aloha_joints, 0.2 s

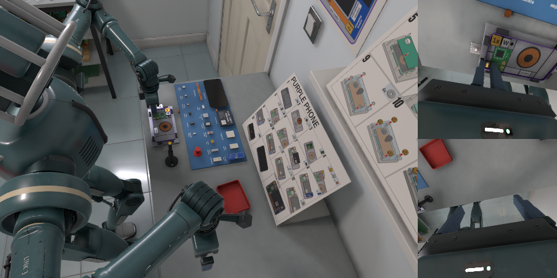R joints -13 124 21 119 -58 78 -144, 358 -320 281, 0 0 -100, 0 -100 0, 110. L joints 78 77 -106 130 -111 71 -123, 303 300 31, 0 0 -100, -1 -100 0, 13. Torso joints 393. Base. Camera 302 -531 1004, 16 55 -82, 97 -22 4
[1.357, 1.340, -1.849, 2.273, -1.938, 1.242, -2.150, 0.12, -0.230, 2.171, 0.367, 2.079, -1.014, 1.367, -2.511, 1.00, 0.393, 0.000, 0.000, 0.000]

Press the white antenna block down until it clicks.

[1.363, 1.338, -1.842, 2.280, -1.929, 1.254, -2.144, 0.12, -0.231, 2.171, 0.367, 2.078, -1.014, 1.367, -2.511, 1.00, 0.393, 0.000, 0.000, 0.000]
